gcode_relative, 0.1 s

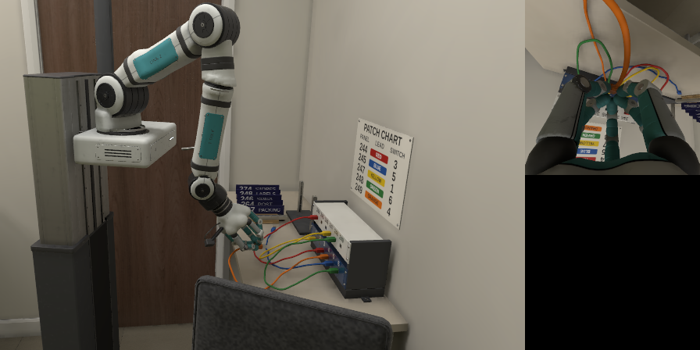R 465 -45 127, 62 25 -75, 14 90 42, 9, tips 0 -18 145, 17 2 144, 5 8 140, -7 8 141, -9 -5 140. Base. Camera 500 -1167 651, -2 96 -27, 100 4 5

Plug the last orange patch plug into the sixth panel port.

G91 G1 X15.7 Y-14.0 Z6.8 A-0.6 B0.0 C-0.9 S0.0
